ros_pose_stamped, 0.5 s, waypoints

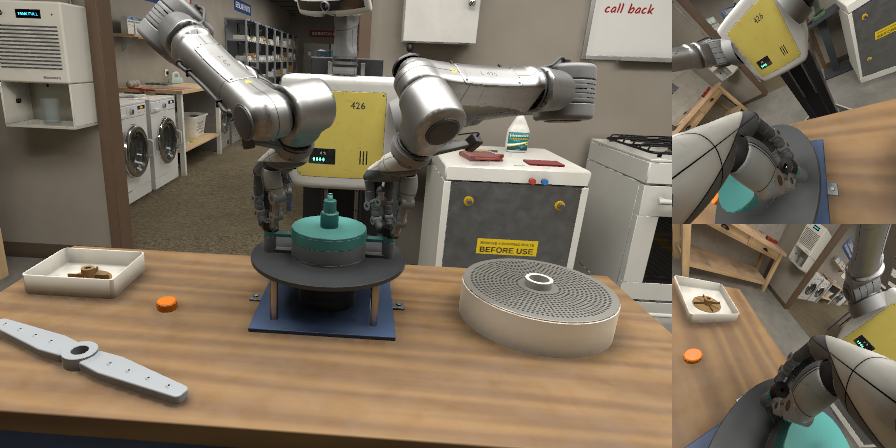R 551 -99 975, -1 0 -100, -87 -49 0, 18, tips 16 33 133, 26 67 135, 7 67 135, -12 46 60. L 552 111 975, 0 -1 -100, 87 50 0, 18, tips 16 -33 134, 26 -67 136, 7 -67 136, -11 -47 60. Base. Camera 1382 57 1245, -95 -5 -31, -6 100 4
right_pose: {position: {x: 0.5514, y: -0.0988, z: 0.9746}, orientation: {x: 0.864, y: -0.503, z: -0.003, w: 0.000}}
right_gripper: {position: 0.0180}
right_thumb: {thumb_x: 0.0157, thumb_y: 0.0326, thumb_z: 0.1335}
right_index: {index_x: 0.0262, index_y: 0.0667, index_z: 0.1353}
right_middle: {middle_x: 0.0068, middle_y: 0.0667, middle_z: 0.1349}
right_ring: {ring_x: -0.0116, ring_y: 0.0462, ring_z: 0.0602}
left_pose: {position: {x: 0.5523, y: 0.1107, z: 0.9746}, orientation: {x: 0.500, y: 0.866, z: -0.003, w: 0.004}}
left_gripper: {position: 0.0180}
left_thumb: {thumb_x: 0.0157, thumb_y: -0.0331, thumb_z: 0.1339}
left_index: {index_x: 0.0260, index_y: -0.0674, index_z: 0.1355}
left_middle: {middle_x: 0.0069, middle_y: -0.0672, middle_z: 0.1355}
left_ring: {ring_x: -0.0107, ring_y: -0.0467, ring_z: 0.0603}
base: {forward: 0.0000, left: 0.0000, turn_left: 0.000}

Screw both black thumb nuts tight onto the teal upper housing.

right_pose: {position: {x: 0.5522, y: -0.0988, z: 0.9757}, orientation: {x: 0.719, y: -0.695, z: -0.005, w: -0.003}}
right_gripper: {position: 0.0033}
right_thumb: {thumb_x: 0.0168, thumb_y: 0.0512, thumb_z: 0.1272}
right_index: {index_x: 0.0239, index_y: 0.0556, index_z: 0.1316}
right_middle: {middle_x: 0.0058, middle_y: 0.0568, middle_z: 0.1310}
right_ring: {ring_x: -0.0116, ring_y: 0.0461, ring_z: 0.0602}
left_pose: {position: {x: 0.5518, y: 0.1104, z: 0.9752}, orientation: {x: 0.695, y: 0.719, z: 0.001, w: -0.003}}
left_gripper: {position: 0.0031}
left_thumb: {thumb_x: 0.0168, thumb_y: -0.0525, thumb_z: 0.1276}
left_index: {index_x: 0.0238, index_y: -0.0554, index_z: 0.1315}
left_middle: {middle_x: 0.0066, middle_y: -0.0551, middle_z: 0.1305}
left_ring: {ring_x: -0.0107, ring_y: -0.0461, ring_z: 0.0606}
base: {forward: 0.0000, left: 0.0001, turn_left: 0.001}
